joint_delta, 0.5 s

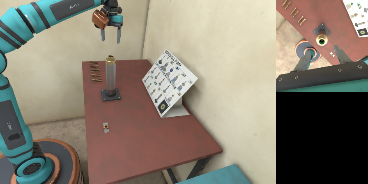R joints -39 -2 73 0 109 140, 473 333 369, 0 0 -100, 98 -19 0, 72. Camera 559 -475 624, 9 81 -58, 99 -4 11

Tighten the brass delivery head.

done
